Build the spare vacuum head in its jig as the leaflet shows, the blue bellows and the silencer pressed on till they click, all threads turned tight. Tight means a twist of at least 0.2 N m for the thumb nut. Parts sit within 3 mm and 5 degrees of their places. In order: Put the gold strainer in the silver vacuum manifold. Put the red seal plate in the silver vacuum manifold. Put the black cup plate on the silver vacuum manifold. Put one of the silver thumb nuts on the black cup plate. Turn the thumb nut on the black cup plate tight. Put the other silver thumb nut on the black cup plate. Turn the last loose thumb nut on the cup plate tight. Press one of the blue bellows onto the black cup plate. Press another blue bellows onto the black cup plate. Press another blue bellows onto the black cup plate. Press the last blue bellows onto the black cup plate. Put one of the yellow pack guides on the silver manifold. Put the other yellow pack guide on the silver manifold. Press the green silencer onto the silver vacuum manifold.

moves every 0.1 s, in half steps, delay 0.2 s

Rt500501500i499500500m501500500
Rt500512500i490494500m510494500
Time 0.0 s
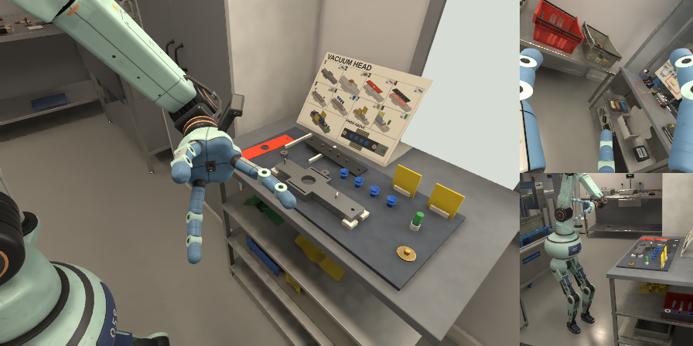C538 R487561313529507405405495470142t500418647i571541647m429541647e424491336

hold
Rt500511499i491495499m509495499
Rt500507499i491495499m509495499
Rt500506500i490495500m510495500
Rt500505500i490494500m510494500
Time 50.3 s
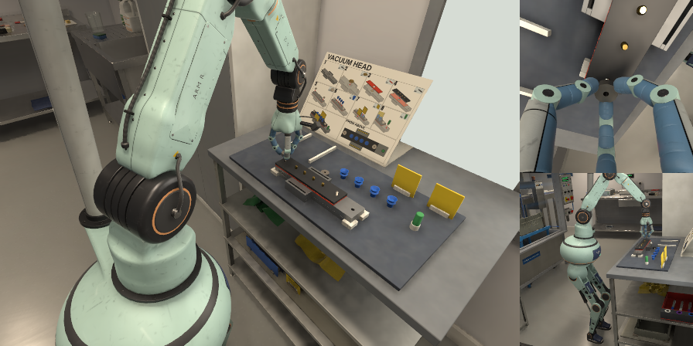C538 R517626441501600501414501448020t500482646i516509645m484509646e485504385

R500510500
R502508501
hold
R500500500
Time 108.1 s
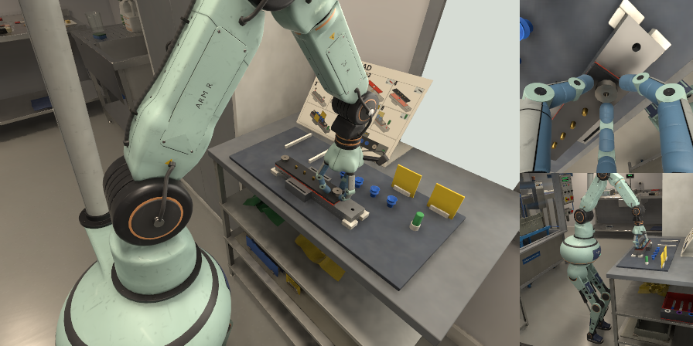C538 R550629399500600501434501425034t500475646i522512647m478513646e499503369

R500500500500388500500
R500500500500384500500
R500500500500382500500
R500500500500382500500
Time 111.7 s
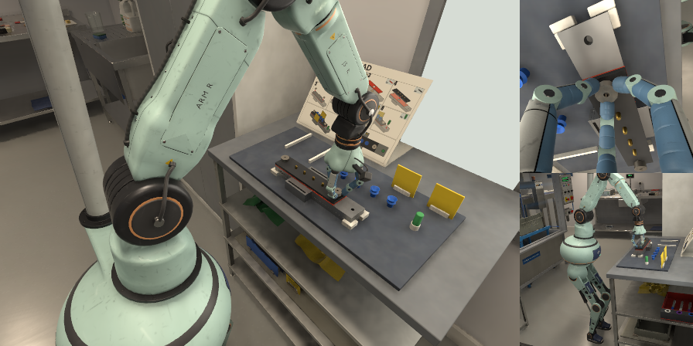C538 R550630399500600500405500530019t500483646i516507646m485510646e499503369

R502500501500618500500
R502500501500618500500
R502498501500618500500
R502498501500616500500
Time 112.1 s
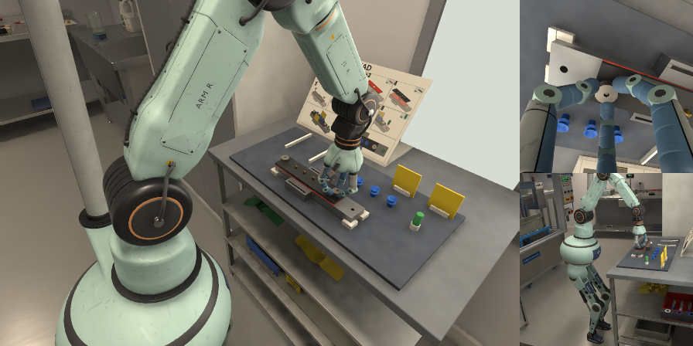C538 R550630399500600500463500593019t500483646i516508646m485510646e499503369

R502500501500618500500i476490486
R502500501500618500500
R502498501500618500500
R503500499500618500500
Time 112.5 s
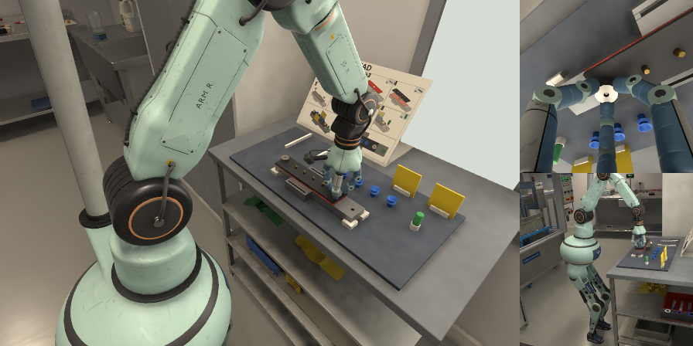C538 R550630399500600500548500588019t500483646i516508646m485510646e499503369

R501500498500616500500
R501498498500618500500
R501500498500620500500
R501500498500618500500t500517491i476491485m520485486
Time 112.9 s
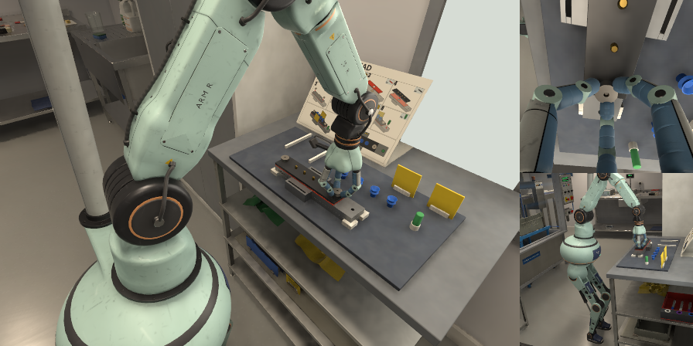C538 R550630400500600500595500530019t500483646i516508646m485510646e499503369

R501498498500618500500
R501500498500616500500
R499500497500616500500
R499498497500618500500
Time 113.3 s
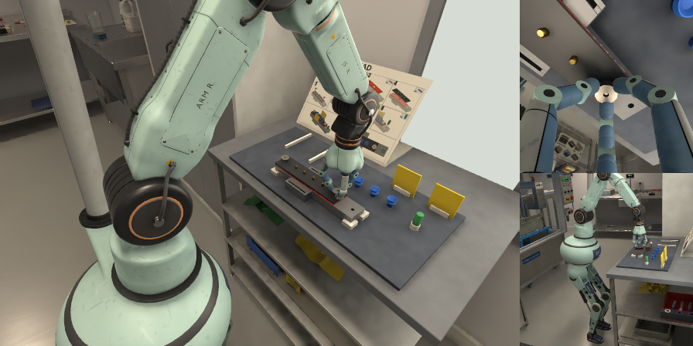C538 R550630400500600500577500436019t500483646i515508646m484509646e499503369

R498498499500620500500
R498498499498620499500
R498498499498618499500
R498500499500608500500
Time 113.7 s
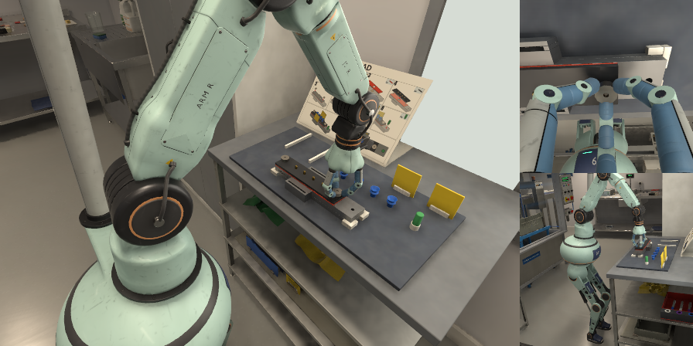C538 R550630400500600501499501400019t500483646i515509646m484509646e499503369

R498498499500588500500
R497498501500562500500t500510496i487494494m512492494
R497498501500530500500t500501500i499499500m501499500
Rt500498500i501501500m498501500
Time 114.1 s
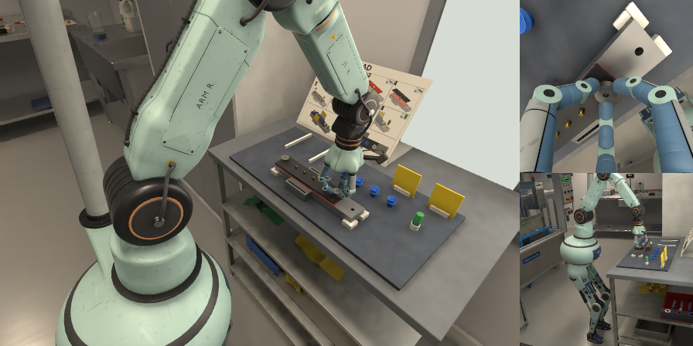C538 R550630399500600500433500426019t500483646i515509646m484509646e499503369

Rt500496500i503502500m497502500
Rt500495499i504504499m495503499
Rt500495499i505504499m496502500
Rt500497500
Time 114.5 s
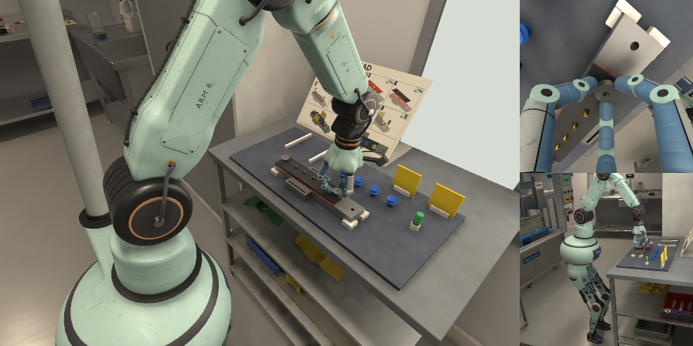C538 R550630399501600500427501431024t500480647i518509647m482510646e499503369

Ri502501500
R500500500500484500500
R500500500500452500500
R500500500500420500500
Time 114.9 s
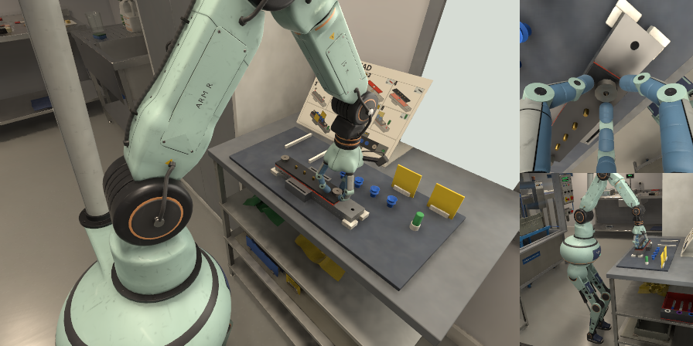C538 R550630399500600500427500431034t500475646i522513646m478512646e499503369

R500500500500398500500
R500500500500388500500
R500500500500382500500
R500500500500382500500
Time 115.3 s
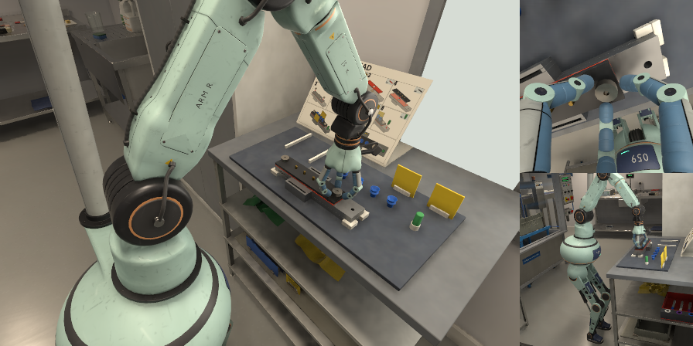C538 R550630399500600500472500404034t500475646i522513646m478512646e499503369

R500500500500384500500
R500500500500382500500
R500500500500382500500
R500500500500382500500
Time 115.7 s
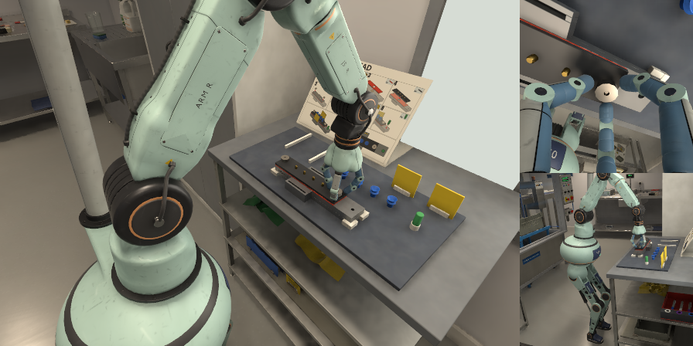C538 R550630399501600500565500424034t500475646i522513646m478512646e499503369

R500500500500382500500
R500500500499384502500
R500500500499382502500
R502502501500380500500
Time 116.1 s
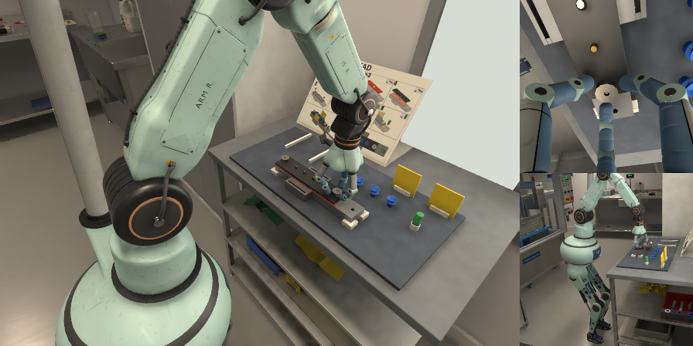C538 R550630399501600500600499491034t500475646i522513646m478512646e499503369

R502500501500382500500
R500500500500382500500
R500500500500382500500
R500500500500382500500
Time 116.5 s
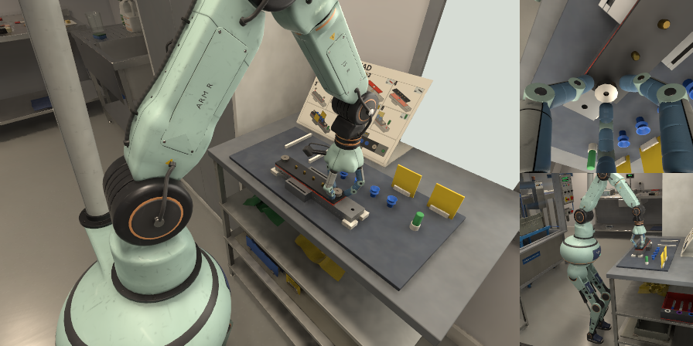C538 R550630400500600500562500579034t500475646i522513646m478512646e499503369

R500500500500382500500
R500500500500382500500
R500500500500384500500
R500500500500382500500
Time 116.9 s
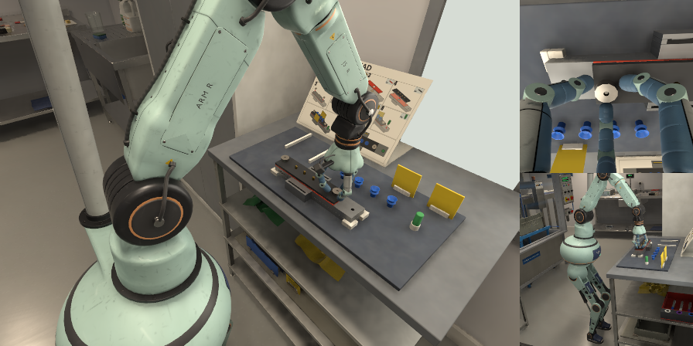C538 R550630399500600500478500598034t500475646i522513646m478512646e499503369

R500500500500382500500
R500500500500384500500
R500500500500382500500
R500500500500392500500t500505500i497498500m504498500
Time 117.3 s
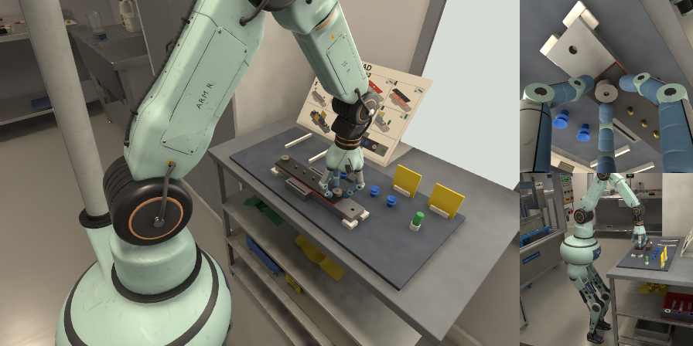C538 R550630399500600500411500545034t500475646i522513646m478512646e499503369

R500500500500412500500
R500500500500438500500t500505500i497498500
R500500500500470500500t500505500i497498500m504498500
Rt500505500i497498500m504498500
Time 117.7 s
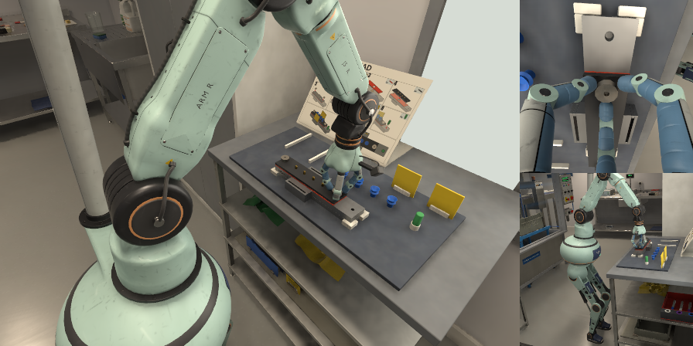C538 R550630399500600500403500474027t500479647i520512646m481511646e499503369

Rt500499500i497498500m499500500
Rt500499499i496498500m499501500
R498500499500516500500t500506498i496498499m505497498
R500500500500548500500t500515494i488493493m515491492
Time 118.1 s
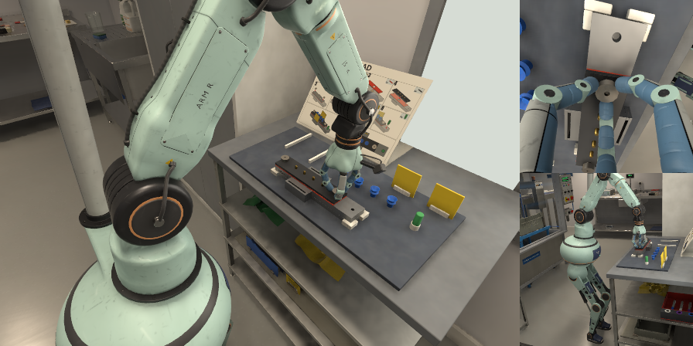C538 R550630400500600500406500466023t500481647i517510646m482510647e499503369

R500500500500580500500t500516493i486492491m517490491
R500500500500602500500t500516492i484491490m517490490
R498500499500614500500t500517491i481489489m519489489
R498500499500618500500t500519490i479488487m521487487
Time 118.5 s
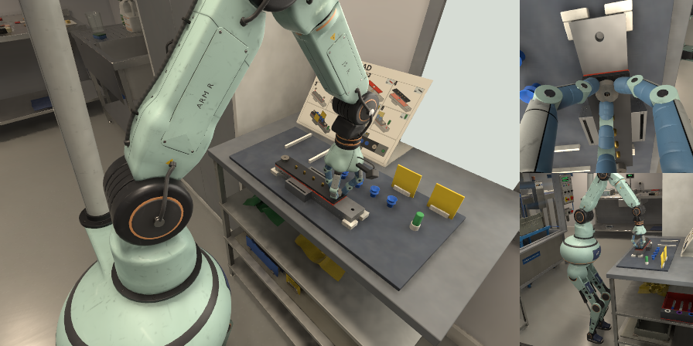C538 R550630400500600500400500509020t500483646i516509646m484509646e499503369

R498498499500618500500t500521489i477487485m523486485
R497498501500620500500t500522488i476486483m524485484
R499500502500618500500i476486484
R499498502500616500500
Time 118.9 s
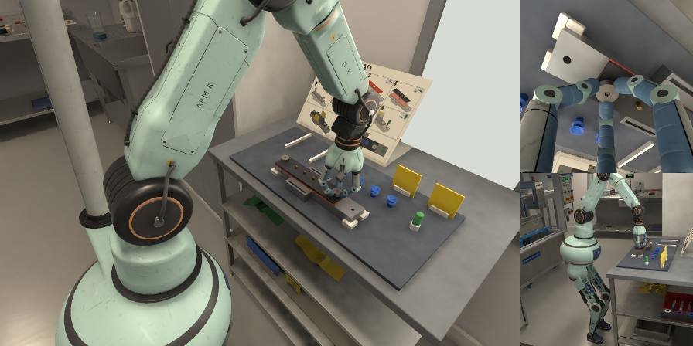C538 R550630399500600500443500582019t500483646i516509646m485509646e499503369

R499498502500618500500
R499498502500618500500
R499498502500620500500
R499498502500618500500
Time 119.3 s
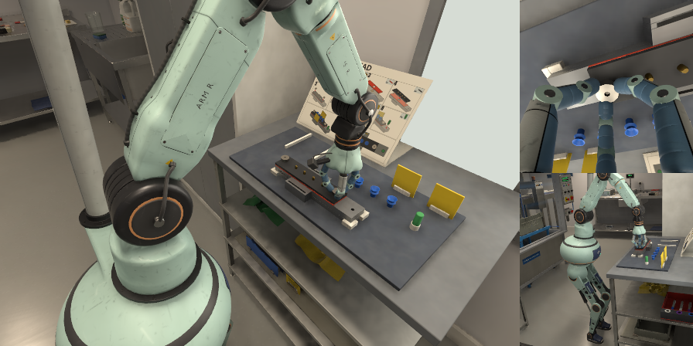C538 R550630399501600500528500596019t500483646i516509645m485508645e499503369

R501498503500618500500
R502498501501616498500
R502498501501616498500
R502498501500618500500
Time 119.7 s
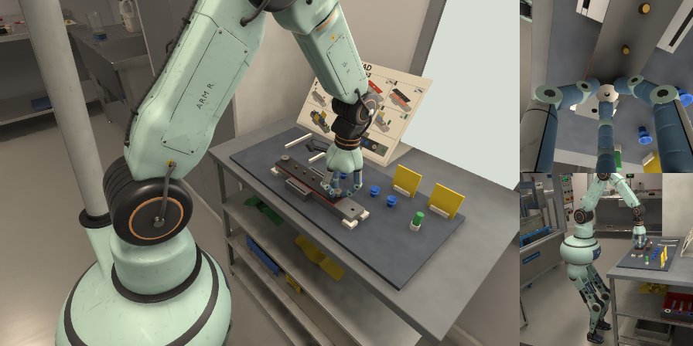C538 R550630399500600499592500539019t500483646i516509645m485508645e499504370

R502498501500618500500
R502498501501618498500
R502498501501618498500
R502498501500618500500
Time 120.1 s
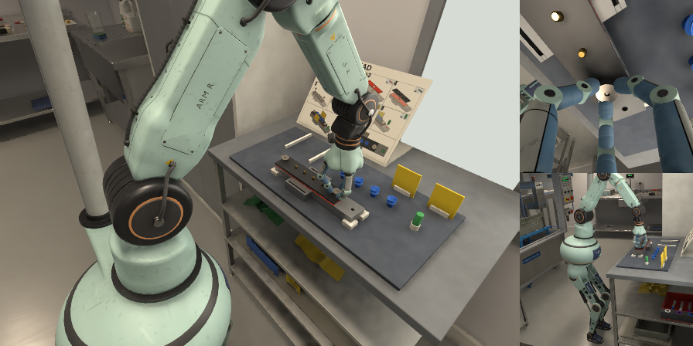C538 R550630399500600500589500455019t500483646i516509645m485508645e499504369

R503498499500616500500
R503498499500618500500i476485484m524487485
R501498498500620500500
R501498498498618499500
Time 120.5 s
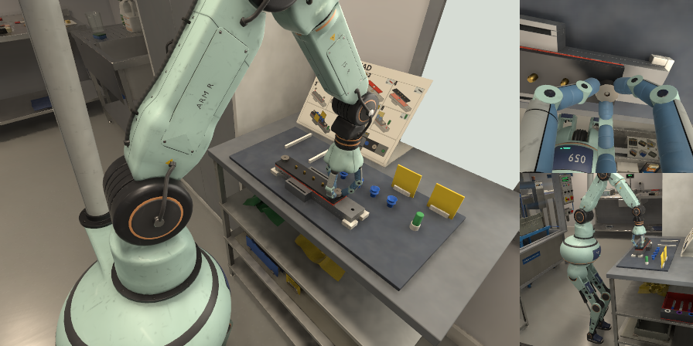C538 R550630400500600500532500405019t500483646i516509645m484508645e499504369

R501498498498608499500
R501498498500588500500
R501498498500562500500t500512494i486491492m514492492
R501498498500530500500t500501500i498499500m501499500
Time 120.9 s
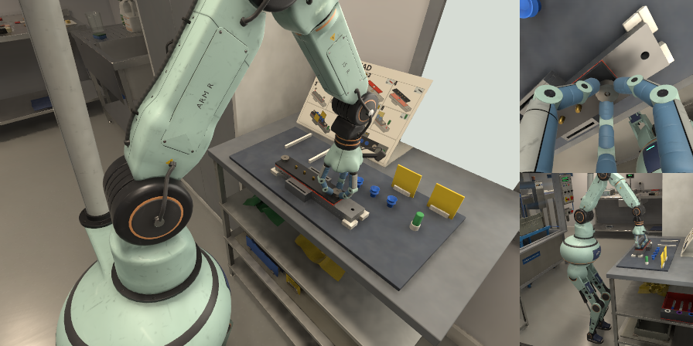C538 R550630400500600500442500418019t500483646i516509646m485509646e499504369

Rt500498500i502501500m498501500
Rt500496500i503502500m497501500
Rt500490499i508504499m493504499
Rt500490499i508505500m492505500
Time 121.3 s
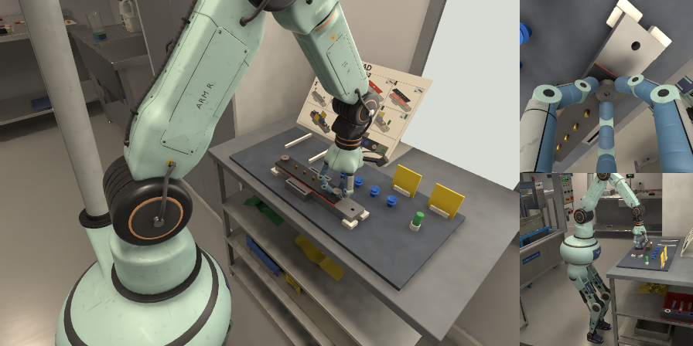C538 R550630400500600501427500432024t500481647i518510646m483510646e499503369

Rt500493500i505503501m494504501
Rm497502501
R498500499498484499500t500500501
R498500499500452500500
